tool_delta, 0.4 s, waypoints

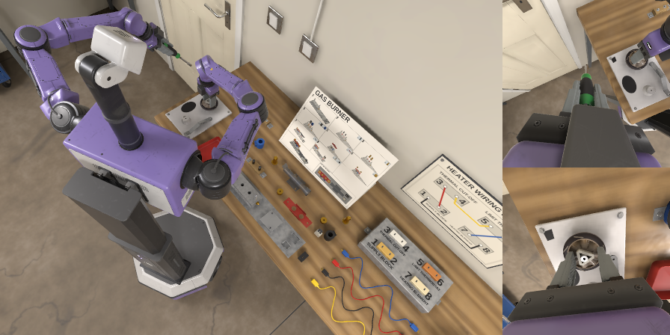R -113 1190 933, 0 100 0, 64 0 -77, 42. L -285 1039 1079, 54 82 20, 12 16 -98, 25. Base. Camera 1250, 6 89 45, 100 -7 0

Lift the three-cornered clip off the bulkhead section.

R500499497500500500458 L500500500500500500484 B500500500
